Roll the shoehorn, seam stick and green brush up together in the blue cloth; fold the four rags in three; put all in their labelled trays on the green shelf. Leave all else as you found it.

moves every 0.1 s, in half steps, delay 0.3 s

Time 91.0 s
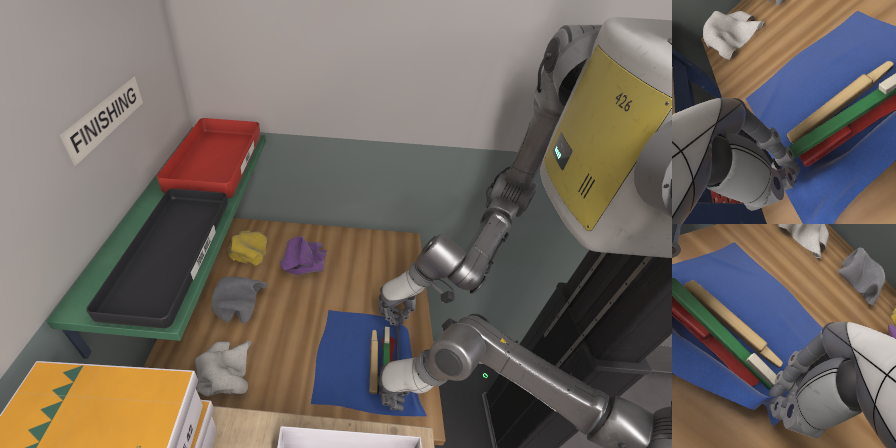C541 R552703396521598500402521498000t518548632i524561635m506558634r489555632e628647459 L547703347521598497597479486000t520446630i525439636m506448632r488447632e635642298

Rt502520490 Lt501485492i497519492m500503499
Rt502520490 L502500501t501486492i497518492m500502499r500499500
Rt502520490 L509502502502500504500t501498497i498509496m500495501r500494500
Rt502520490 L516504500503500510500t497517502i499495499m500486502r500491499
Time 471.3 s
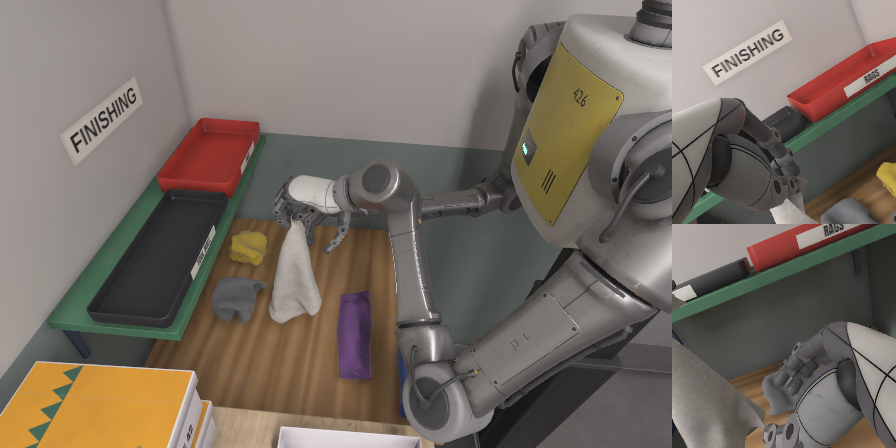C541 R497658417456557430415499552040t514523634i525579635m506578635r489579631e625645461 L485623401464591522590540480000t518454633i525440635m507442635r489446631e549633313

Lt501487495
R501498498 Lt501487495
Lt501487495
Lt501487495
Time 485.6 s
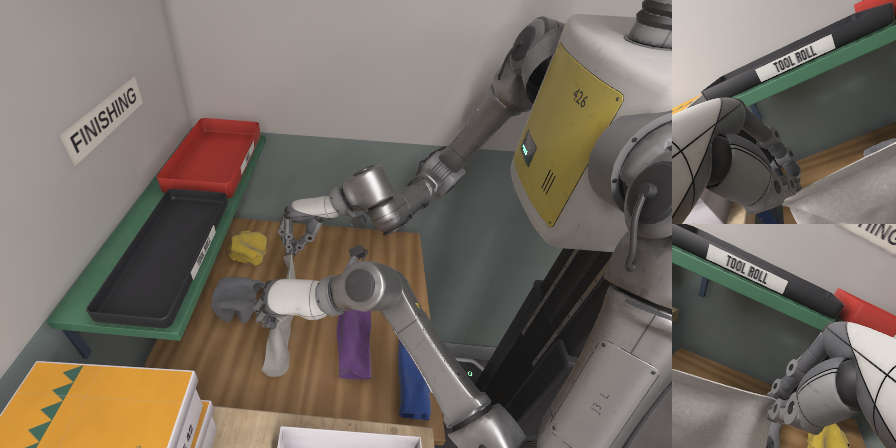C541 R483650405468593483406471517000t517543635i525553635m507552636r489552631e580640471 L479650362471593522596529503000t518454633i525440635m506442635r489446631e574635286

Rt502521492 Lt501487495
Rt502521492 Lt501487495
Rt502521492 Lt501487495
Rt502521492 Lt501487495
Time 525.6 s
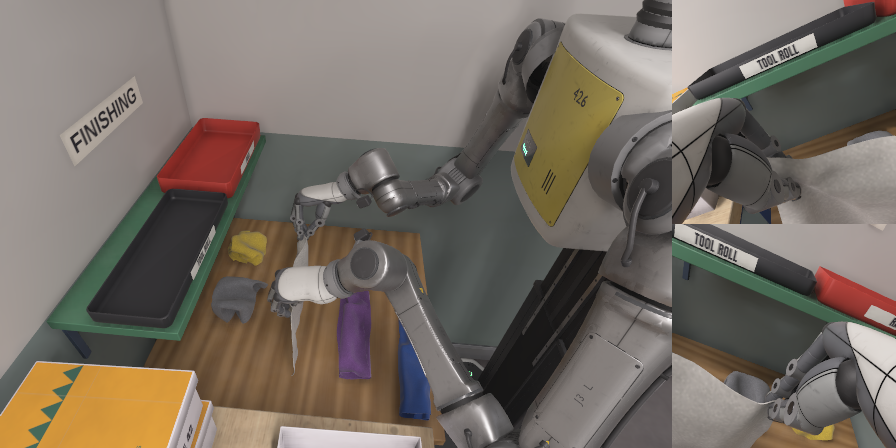C541 R489650417474595481405478521000t517544635i526554636m507552636r489552631e592644467 L485650368478595522597522506000t517459635i524445636m506445636r489448631e568634288

Rt502520492 Lt503478492
Rt502520492 Lt503478492
Rt502520492 L503500502t503478492
R505504504501500498500t502519492 L505512504498500499500t503478492
R507510508t502519492 L508524503t503478492e503502500
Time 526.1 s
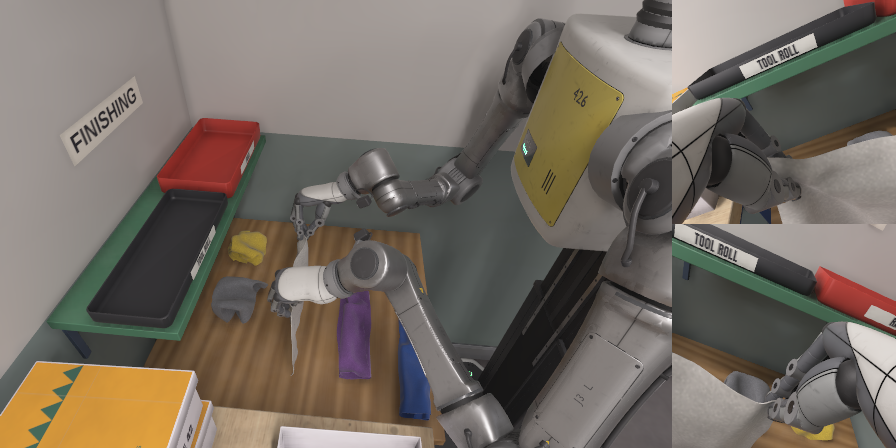C541 R489650417474595481405478521000t517544635i526554636m507552636r489552631e592644467 L485650368478595522597522506000t517459635i524445636m506445636r489448631e568634288

R511512509500500497500t502520492 L512530504500500497500t503478492
R514512508500500497500t502520493 L515530504t503478492
R516512505500500497500t502520493 L516526502500500497500t503478492
R520512503500498497500t502520493 L519524502500500497500t503478492
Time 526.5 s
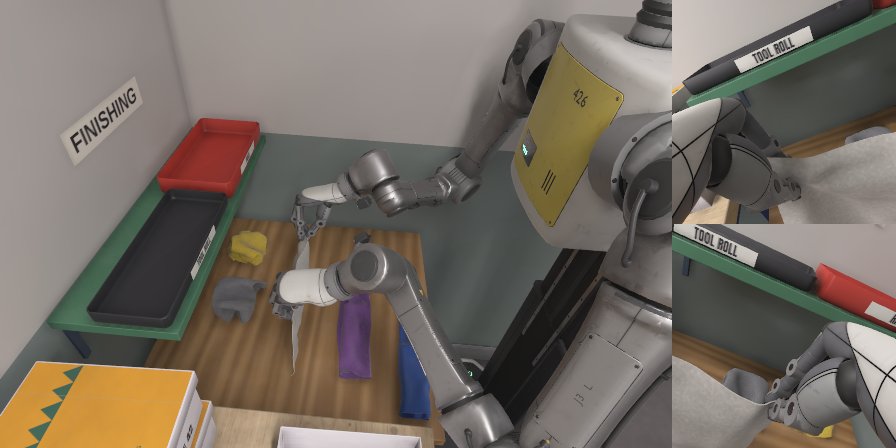C541 R489652418475595482404479521000t517544635i526554636m507552636r489552631e593644468 L485654369478595522598521506000t517459635i524445636m506445636r489448631e568634288

R526514500t502520492 L523520500t503478492
R530516498t502520492 L530520498t503478492
R537516496t502520492e533502503 L535516497t503478492
R542514495t502519492e536500506 L540512498t503478492
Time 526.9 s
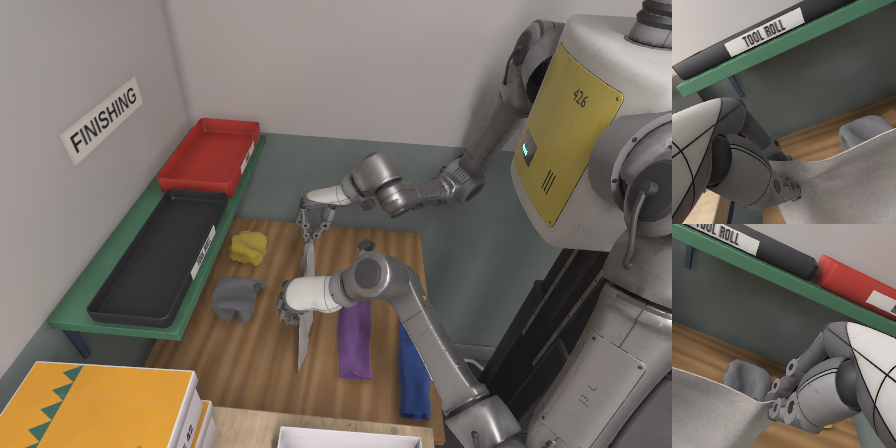C541 R492654419477596482404481521000t517544635i526554636m507552636r489552631e596644469 L488659370480596522598519506000t517459635i524445636m506445636r489448631e572635289

R545510498t502519492e539500503 L541510497t503478492
R545508498t502520493e540502501 L544508496t503478492
R545506498t502520493e540500501 L544506496t503478492
R545506498t502520493e540500501 L545504498t503478492
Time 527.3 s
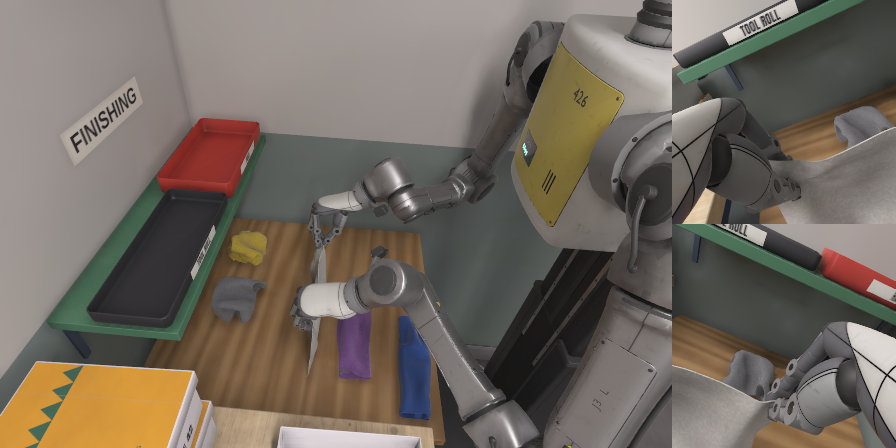C541 R500658418478596481404481520000t517544635i526554636m507552636r489552631e603645470 L496663369480596522598519506000t517459635i524445636m506445636r489448631e578637288

R547504496t502520492e540498501 L544504496t503478492
R544506496t502520492e540498501 L544506496t503478492
R544506496t502520492e538496500 L542506498t503478492
R544506496t502519492e540496501 L542506498t503478492
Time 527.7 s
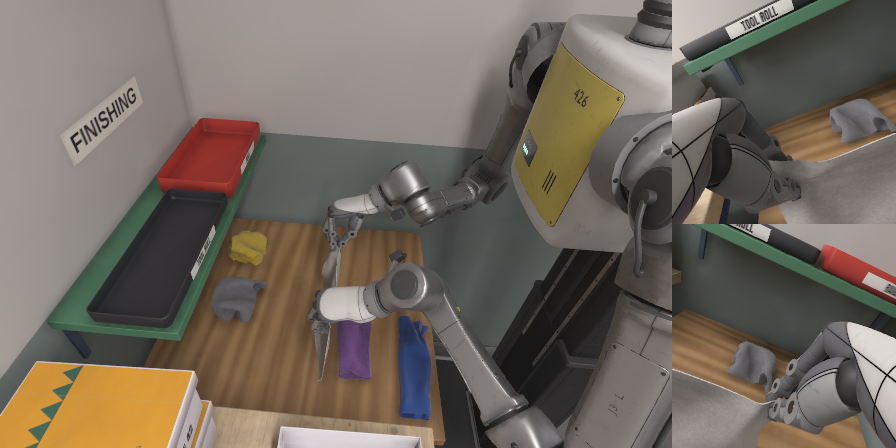C541 R510660418478596481404481520000t517544635i526554636m507552636r489552631e613645470 L505664368480596522598519506000t517459635i524445636m506445636r489448631e586637286

R544508496t502519492e543494501 L542506498t503478492
R542508498t502520493e543492501 L542508498t503478492
R540508498t502520493e540492501 L540508498t503478492
R535508497t502520493e534494502 L532508498t503478492
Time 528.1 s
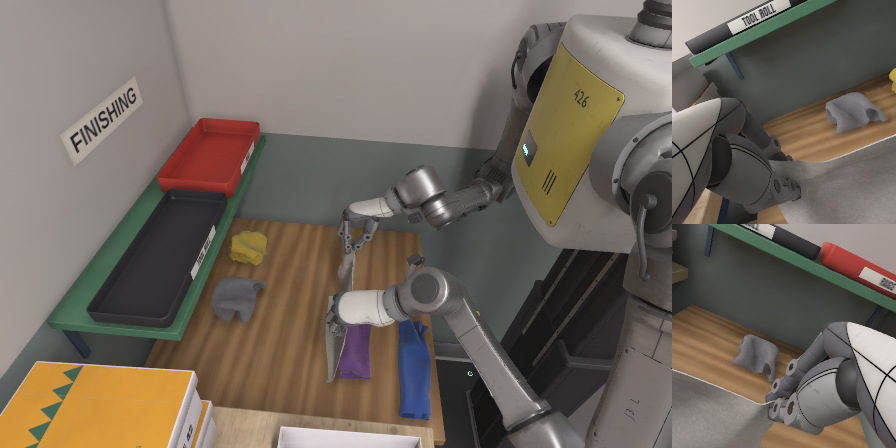C541 R519661417478596481404481520000t517544635i526554636m507552636r489552631e621644470 L513666367480596522598519506000t517459635i524445636m506445636r489448631e593638284

R527506498t502520492e524494501 L525506497t503478492
R518504499t502519492e517496501 L517502498t503478492
Rt502519492e508498499 L510500500t503478492
Rt502520493 Lt503478492
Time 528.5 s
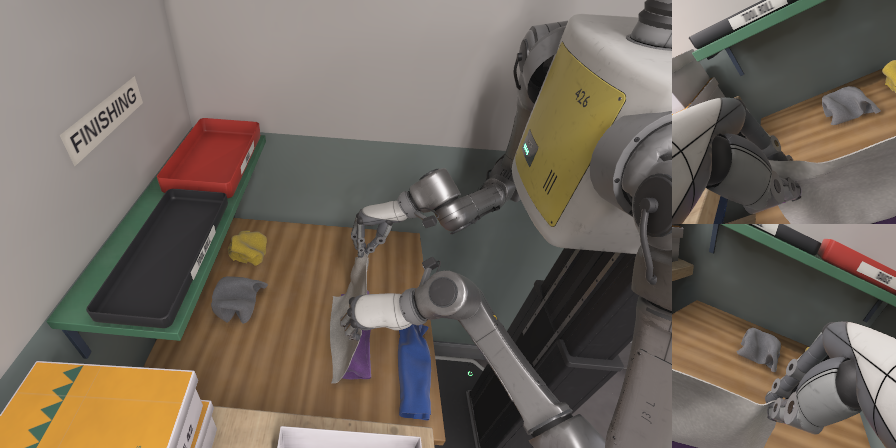C541 R526663416478596481404481520000t517544635i526554636m507552636r489552631e630643470 L521668367480596522598519506000t517459635i524445636m506445636r489448631e600637283

Rt502520493 Lt503478492
R503498500t502520493 Lt503478492
R503498500t502520492 Lt503478492
Rt502519492 Lt503478492
Rt502519492 Lt503478492
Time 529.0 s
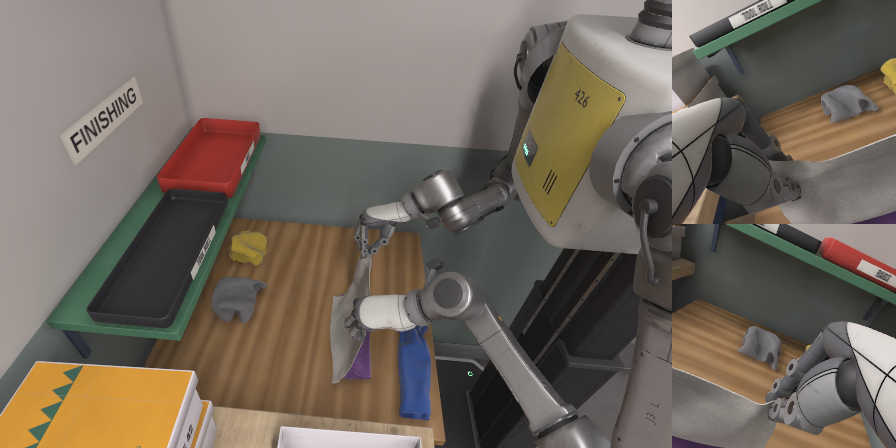C541 R528663416478596481404481520000t517544635i526554636m507552636r489552631e632642471 L522668367480596522598519506000t517459635i524445636m506445636r489448631e602637283

R503498500500502500500t502520492 Lt503478492
R512498501500504500500t502520493 L506500502500498500500t503478492
R520500500498506499500t502520493 L510502503500494497500t503478492
R524500501498508499500t502520493 L513502503500492497500t503478492
R523500500501508498500t502520492 L513504503500492500500t503478492
R519500502501508498500t502519492 L512506501500492500500t503478492
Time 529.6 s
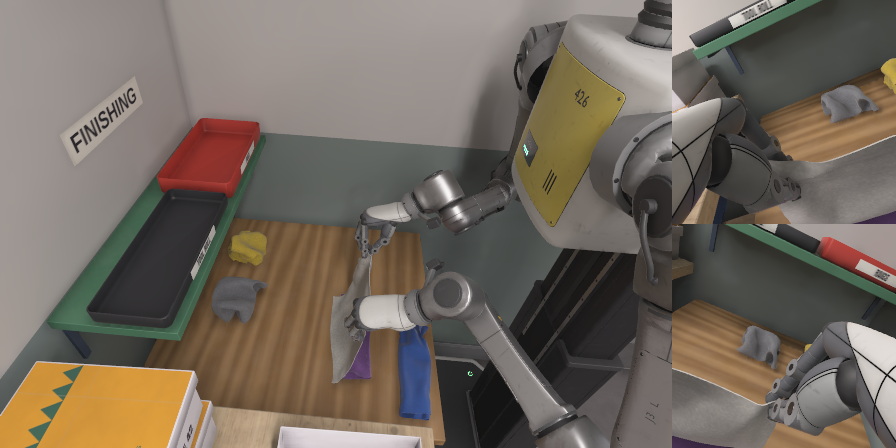C541 R528663416478596482404482521000t517544635i526554636m507552636r489552631e633642470 L522668367481596522598519506000t517459635i524445636m506445636r489448631e602637283

R516500500500506497500t502519492 L513508500500494497500t503478492
R513504500500504497500t502520493 L513512500500496497500t503478492e506500502
R510510500t502520493 L513518500500498497500t503478492
R510520500500500497500t502520493e504496508 L516522500500500497500t503478492
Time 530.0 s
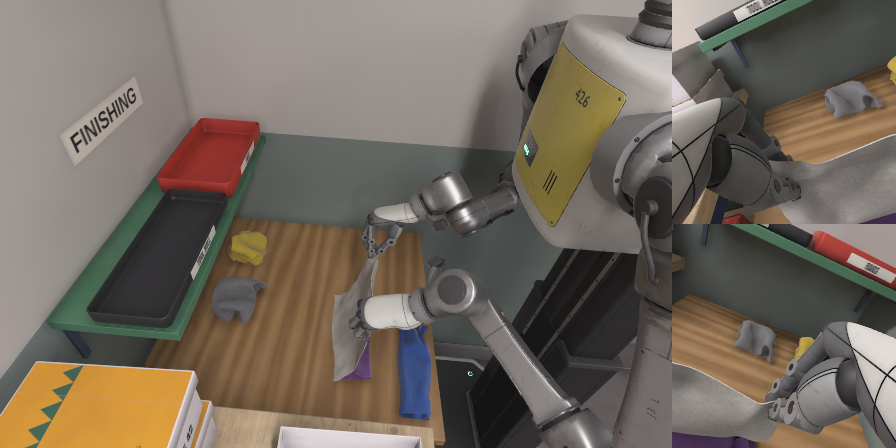C541 R533663417478596483405483527000t517544635i526554636m507552636r489552631e638642466 L525669367480596521598517512000t517459635i524445636m506445636r489448631e605639286

R510528500t502519492 L518528499500502497500t503478492
R507532501501498496500t502519492 L518532499498502496500t503478492
R507534501499498494500t502519492 L518534499499500494500t503478492
R506536499t502520493 L517534498501500496500t503478492
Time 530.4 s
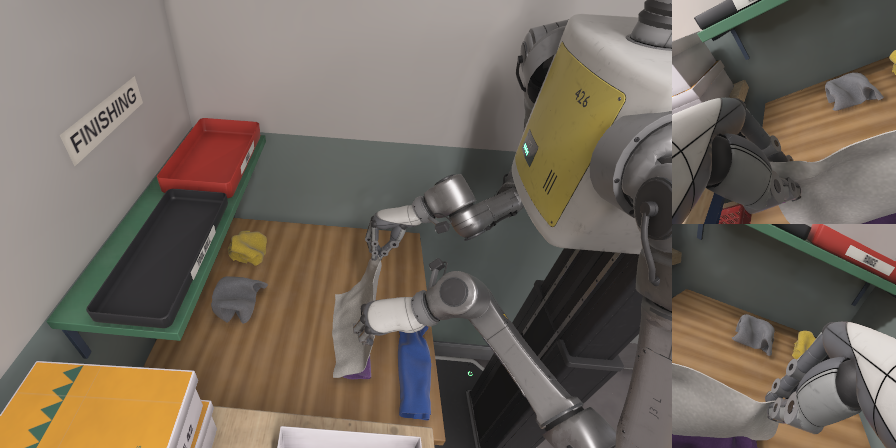C541 R535666417479596483405485528000t517544635i526554636m507552636r489552631e640641466 L527673367482596520598515513000t517459635i524445636m506445636r489448631e607639286

R506536499500500497500t502520493 L514532498t503478492
R504532501500500497500t502520493 L511528499500502497500t503478492e501498496
R500526500498500496500t502519493 L506524499499502494500t503478492e492498497
R486520502499498492500t502519492 L492518501499502492500t503478492e480502500
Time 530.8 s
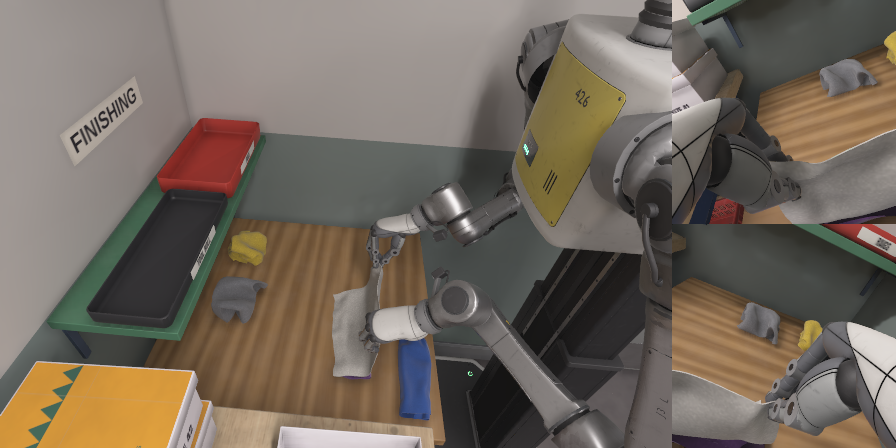C541 R536673416482597483405488528000t517544635i526554636m507552636r489552631e641640467 L531680367485597520598512513000t517459635i524445636m506445636r489448631e610638286

R469516504500498487500t502519492 L478514503499502489500t503478492e466504504
R453516504498498486500t502519492 L465512503498502486500t503478492e452506506
R442516505498498486500t502519493 L456512504500502484500t503478492e445506508
R439522506500496487500t502519493 L452516503500502487500t503478492e444506509
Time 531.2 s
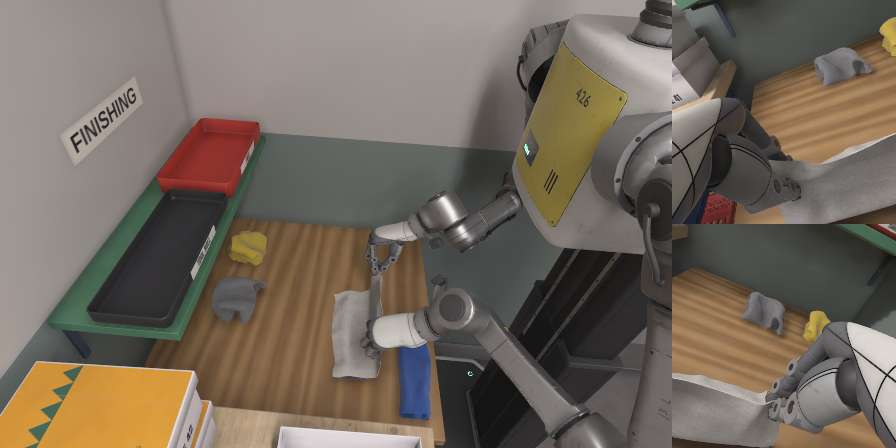C541 R536679416485597482404490527000t517544635i526554636m507552636r489552631e640641467 L532685367488597520599510512000t517459635i524445636m506445636r489448631e609638286

R444526507500498490500t502519493 L453520504500502490500t503478492e449504510
R453526504499498492500t502519493 L462520503499502492500t503478492
R465520503499498492500t502519493 L470516502499502492500t503478492
R480512502t502519493 L484508500t503478492
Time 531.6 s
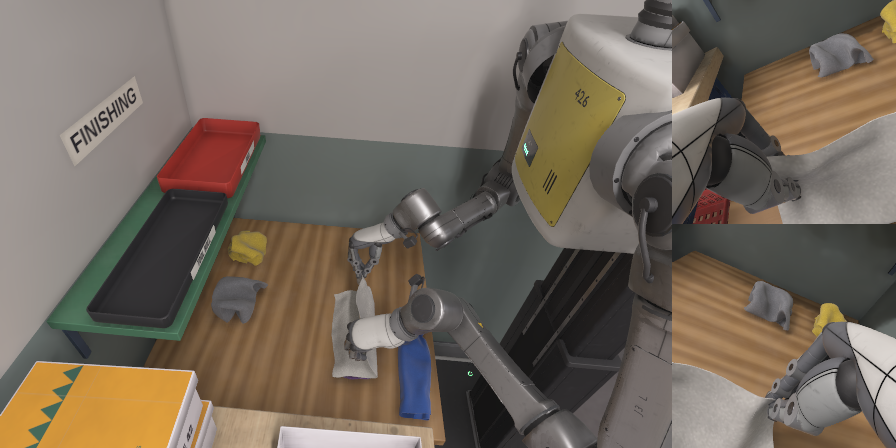C541 R526683417495598481403500526000t517544635i526554636m507552636r489552631e625644468 L525688367498598519599500510000t517459635i524445636m506445636r489448631e599639287

Rt502519493 Lt503478492
Rt502519493 Lt503478492
Rt502519493 Lt503478492
Rt502519493 L503500500t503478492
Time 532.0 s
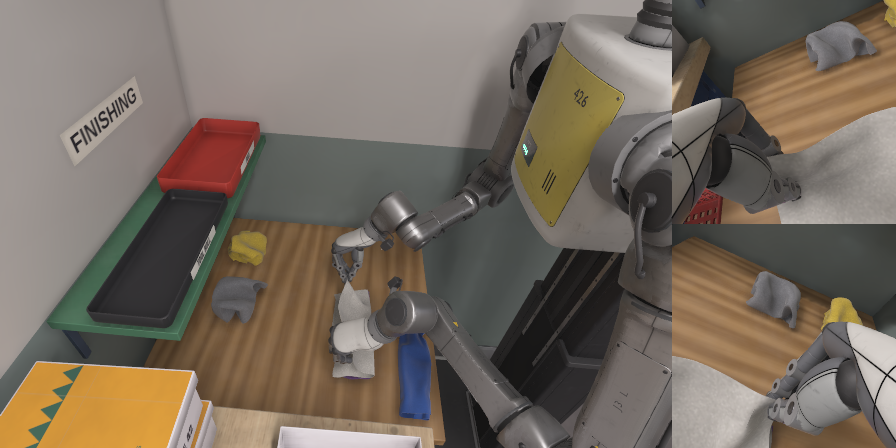C541 R517688418502598481403507524000t517544635i526554636m507552636r489552631e615645467 L517693368505598519599493509000t517459635i524445636m506445636r489448631e592639289

Rt502519493 Lt503478492
Rt502519493 Lt503478492
Rt502519493 Lt503478492
Rt502519493 Lt503478492
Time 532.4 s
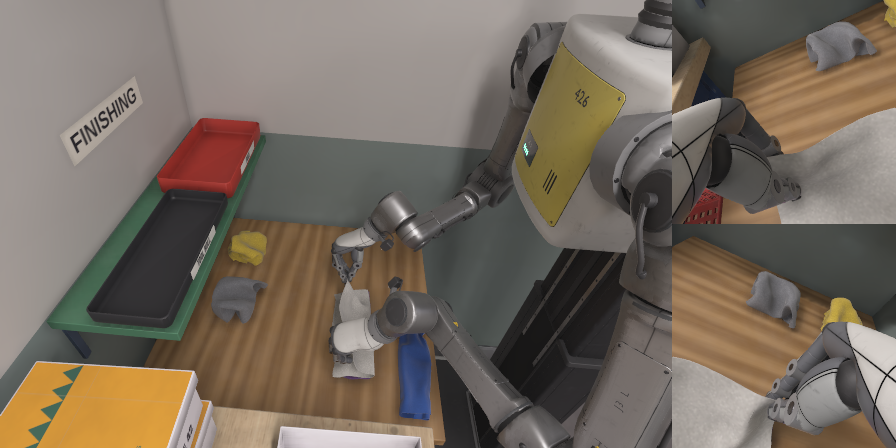C541 R517688418502598481403507524000t517544635i526554636m507552636r489552631e616645467 L517693368505598519599493509000t517459635i524445636m506445636r489448631e592639289

R494500501t502519493 L494498501t503478492
R480504502t502519493e476500504 L480500502t503478492
R472508503t502519493e469500504 L469504504t503478492
R472510503t502519493e472500501 L468504502t503478492
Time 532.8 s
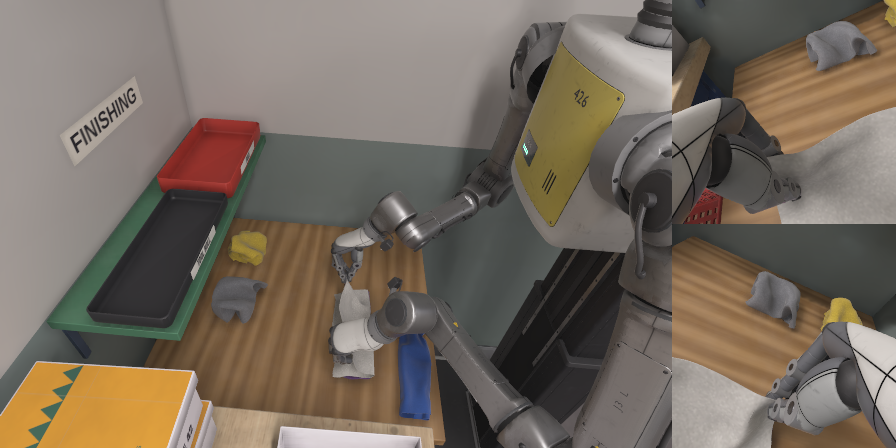C541 R517689418502598481403507524000t517544635i526554636m507552636r489552631e615645467 L517693368505598519599493509000t517459635i524445636m506445636r489448631e592640289

R475510503t502519493 L473504502t503478492
R480512502t502519493 L480506502t503478492
R483512502t502519493 L485510503t503478492
R484514500t502519493 L486512502t503478492
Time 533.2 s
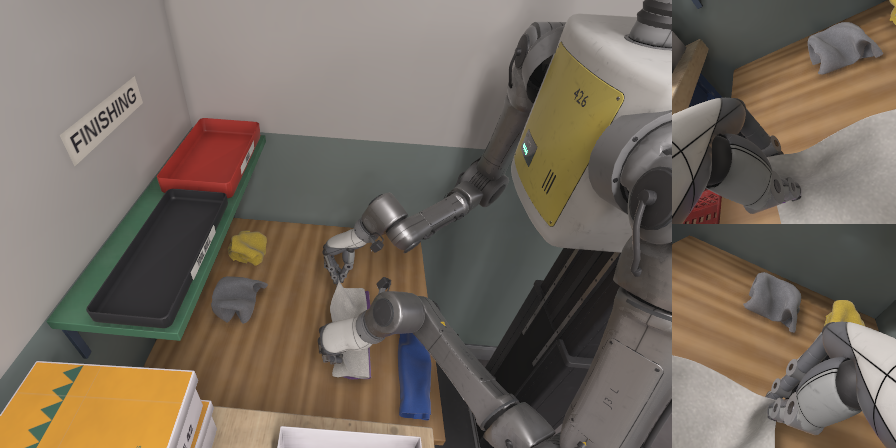C541 R511691419502598481403507524000t517544635i526554636m507552636r489552631e610645468 L511694368505598519599493509000t517459635i524445636m506445636r489448631e587640290

R486512502t502519493 L489510501t503478492
R492510501t502519493 L492508501t503478492
R494504501t502519493 L496504499t503478492
Rt502519493 L500500500t503478492
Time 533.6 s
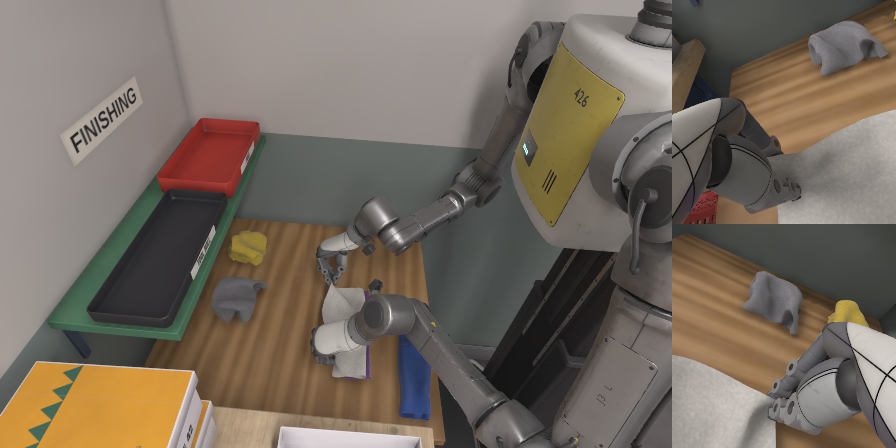C541 R507694419502598481403507524000t517544635i526554636m507552636r489552631e607646467 L507696369505598519599493509000t517459635i524445636m506445636r489448631e585640292

Rt502519493 Lt503478492
Rt502519493 Lt503478492
Rt502519493 Lt503478492
Rt502519493 Lt503478492
Rt502519493 Lt503478492
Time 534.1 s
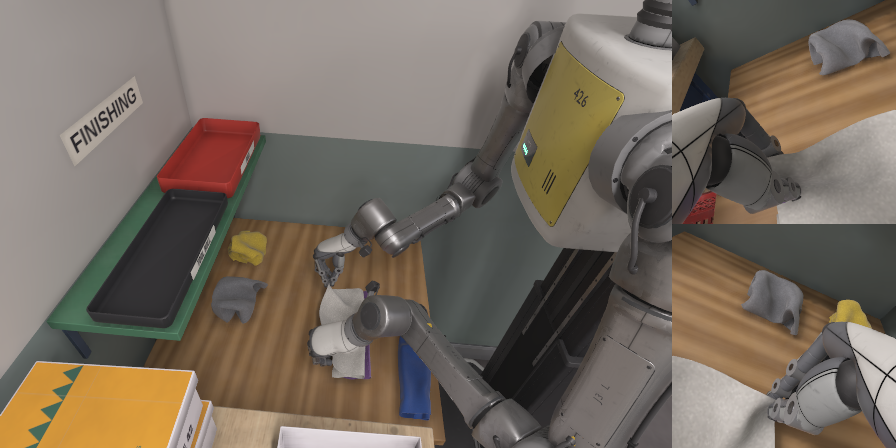C541 R505695419502598481403507524000t517544635i526554636m507552636r489552631e606646467 L506697369505598519599493509000t517459635i524445636m506445636r489448631e584640292

R507504501501498506500t502519493 L503502500499502504500t503478492
R514514501502496514500t502519493 L506510499499504514500t503478492
R520520500504494521500t502519493 L510516497498506522500t503478492e526502493
R524516501504492524500t502519493 L514516498499508524500t503478492
R527512498504494524500t502519493 L514510498500506526500t503478492
R530506498503500525500t502519493 L518508499503500525500t503478492
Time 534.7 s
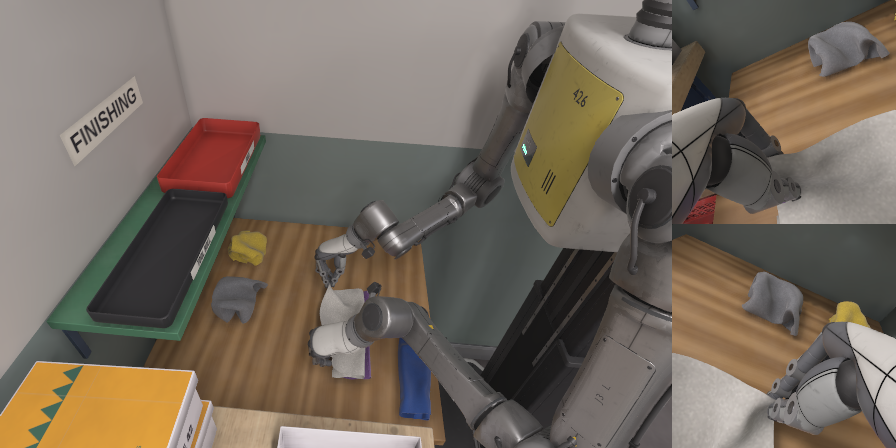C541 R506696419498598481403502523000t517544635i526554636m507552636r489552631e609646467 L506698369501598518600498507000t517459635i524445636m506445636r489448631e586640292

R534504496502504527500t502519492e568496475 L521506499502496527500t503478492
R537504499502506527500t502519492e572494467 L524506499502496527500t503478492
R535504497502506527500t502519492e564494467 L524504499503496525500t503478492
R532506498501504524500t502520493e554494474 L520506498503496522500t503478492
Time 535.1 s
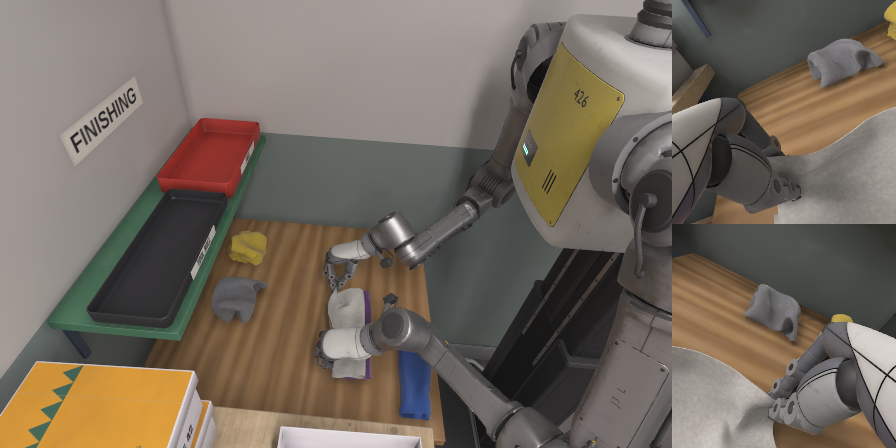C541 R510699419482597484403485519000t517544635i526554636m507552636r489551631e620645466 L508701368485597518599515504000t517459635i524445636m506445636r489448631e594641292

R528508499501504521500t502520493e541492484 L517506498502496520500t503478492
R527508498501504518500t502520493e532492492 L516504500502496520500t503478492
R525508497501502518500t502520492 L516504500502496520500t503478492
R525510497501502518500t502520492 L516504500502496520500t503478492
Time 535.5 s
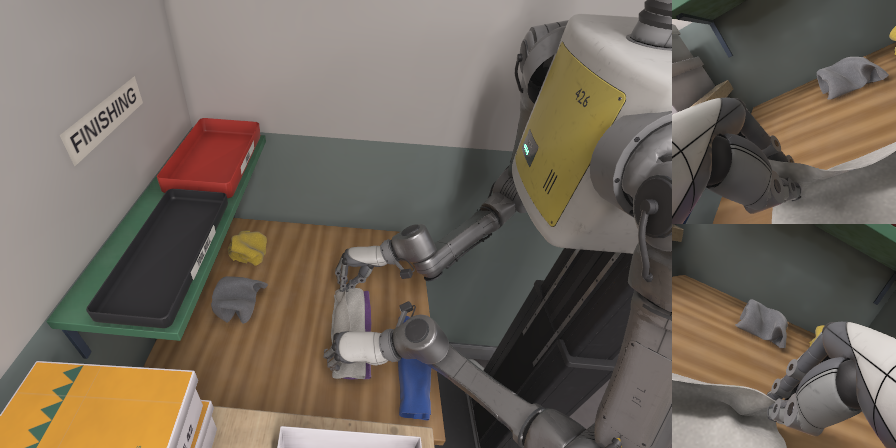C541 R517699419464593487408468522000t517544635i525553636m507552636r489551631e633644460 L512702368467593518594532507000t517459635i524445636m506446636r489448631e605642294

R527510498500502516500t502520492e515494510 L517504498502498514500t503478492
R527510498t502520492e514494508 L516504500t503478492
R524508499t502520492e513494510 L514504498t503478492
R521506499t502520492e508496509 L513502500t503478492
